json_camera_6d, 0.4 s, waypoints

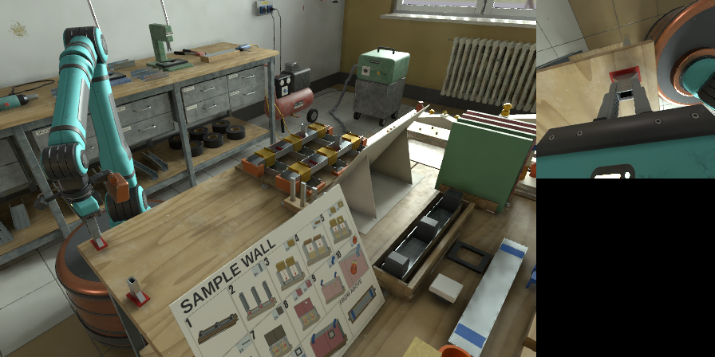R -486 148 928, 3 85 53, -70 -36 61, 22. Base. Camera 664, -4 -84 -53
{"arm": {"position": [-0.486, 0.148, 0.928], "rotation": [-0.709, 0.396, -0.583, -0.704, -0.359, 0.613], "gripper": 0.022}, "base": [0.000, 0.000, 0.000]}

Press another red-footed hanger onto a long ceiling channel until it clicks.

{"arm": {"position": [-0.448, 0.061, 0.917], "rotation": [-0.709, 0.397, -0.583, -0.704, -0.359, 0.612], "gripper": 0.000}, "base": [0.000, 0.000, 0.000]}
